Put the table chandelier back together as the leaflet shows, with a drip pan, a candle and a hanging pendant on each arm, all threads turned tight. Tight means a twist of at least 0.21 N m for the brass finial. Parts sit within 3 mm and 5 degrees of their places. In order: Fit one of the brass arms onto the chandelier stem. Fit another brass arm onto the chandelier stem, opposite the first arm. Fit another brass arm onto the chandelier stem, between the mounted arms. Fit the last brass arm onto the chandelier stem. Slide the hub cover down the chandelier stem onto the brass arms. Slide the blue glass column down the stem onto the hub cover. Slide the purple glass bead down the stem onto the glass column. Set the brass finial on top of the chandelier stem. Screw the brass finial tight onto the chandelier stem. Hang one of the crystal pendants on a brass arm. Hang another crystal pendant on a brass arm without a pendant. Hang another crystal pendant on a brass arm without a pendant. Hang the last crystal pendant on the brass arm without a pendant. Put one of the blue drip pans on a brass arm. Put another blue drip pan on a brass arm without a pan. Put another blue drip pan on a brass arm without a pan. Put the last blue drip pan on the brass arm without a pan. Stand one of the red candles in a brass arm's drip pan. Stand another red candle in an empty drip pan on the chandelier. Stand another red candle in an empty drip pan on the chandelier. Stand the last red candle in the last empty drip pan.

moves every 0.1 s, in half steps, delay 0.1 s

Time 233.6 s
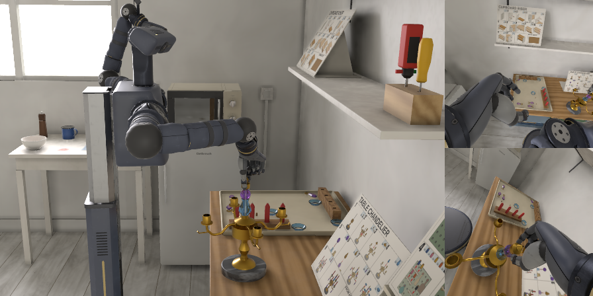C515 R522626625499600498531502595016t514526624i515568625m507545569r490542562l478541556e452575558 L438532791525577441407500462027t515482624i515424625m506456574r490460566l479461559e375570812

Rt485505500i513496500
Rt485508500i513493500
Rt492509500i508492500
Rt501510499i501491499
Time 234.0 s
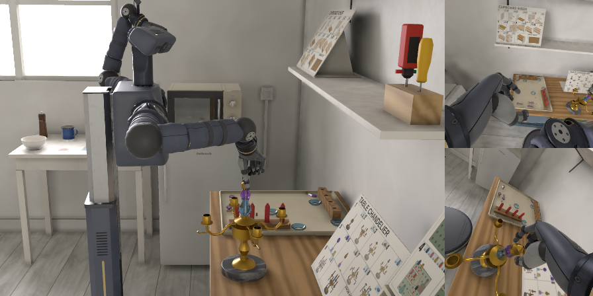C515 R521626625499600498531502595013t501528625i528566625m507545569r490542562l478541556e452575558 L438532791525577441407500462027t515482624i515424625m506456574r490460566l479461559e375570812

Rt507511499i495490498
Rt508510498i494490497
Rt509505500i495493498
Ri495494498
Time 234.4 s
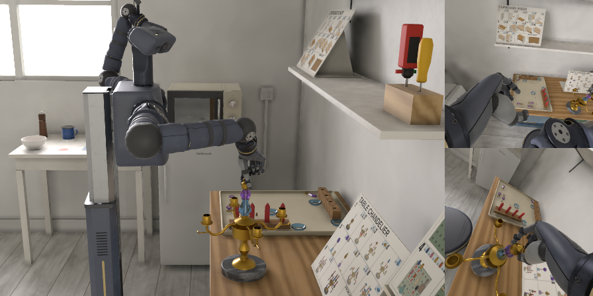C515 R521626625499600498531502595001t500536624i529560625m507545569r490542562l478541556e452575558 L438532791525577441407500462027t515482624i515424625m506456574r490460566l479461559e375570812

Rt510504499i495494497
Rt511505498i494494497
Rt512506498i494494497
Rt512507498i493493498
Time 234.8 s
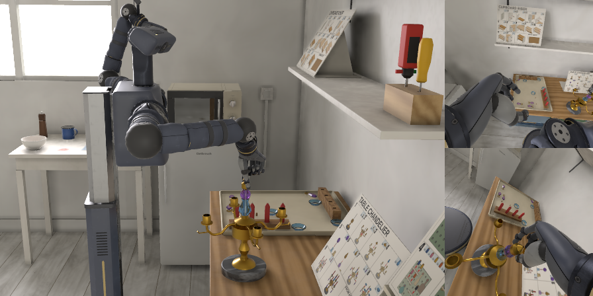C515 R522626625499600498531502595008t505530624i524563625m507545569r490542562l478541556e452575558 L438532791525577441407500462027t515482624i515424625m506456574r490460566l479461559e375570812

Rt511509497i494492497
Rt510510497i495492497
hold
Rt503499500i497502500
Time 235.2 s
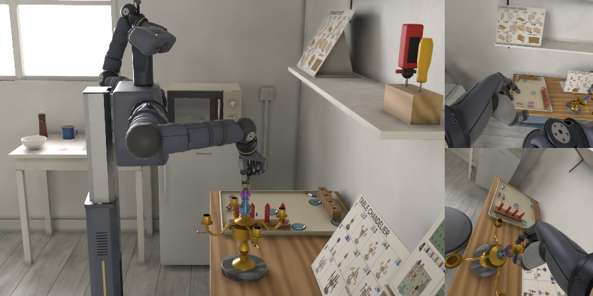C515 R522626625499600498531502595012t513528624i516565625m507545569r490542562l478541556e452575558 L438532791525577441407500462027t515482624i515424625m506456574r490460566l479461559e375570812

Rt502496499i499505500
Rt500496499i501505500
Rt494499500i506502500
Rt488503500i512498500
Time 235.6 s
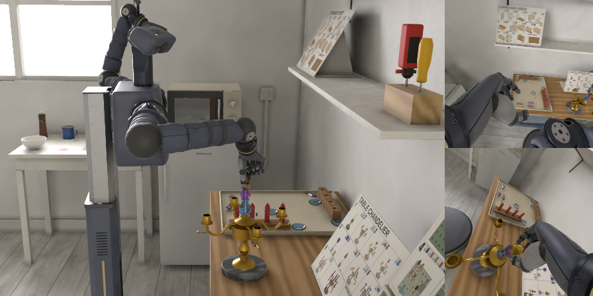C515 R521626625499600498531502595018t514524624i516570625m507545569r490542562l478541556e452575558 L438532791525577441407500462027t515482624i515424625m506456574r490460566l479461559e375570812

Rt484507500i514493500
Rt489509500i511492500
Rt496509500i503492499
Rt505510499i497490498
